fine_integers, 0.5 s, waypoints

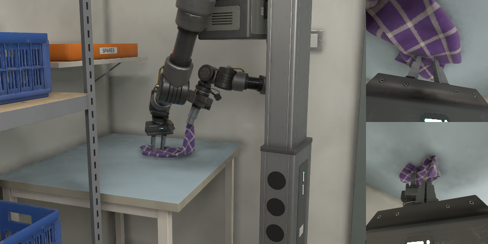R 328 -117 919, 31 21 -93, -92 31 -24, 2. L 462 -67 801, 23 -17 -96, 61 79 1, 30. Base. Camera -532 1389 1236, 50 -85 -18, -86 -51 -1
32794,-11696,91931,-16541,22031,-250,177,46201,-6729,80084,9318,27096,-1210,3000,0,0,0

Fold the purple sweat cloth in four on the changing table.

32785,-11685,91935,-16536,22038,-246,79,46169,-6841,79800,9701,27064,-1173,2700,10,0,2
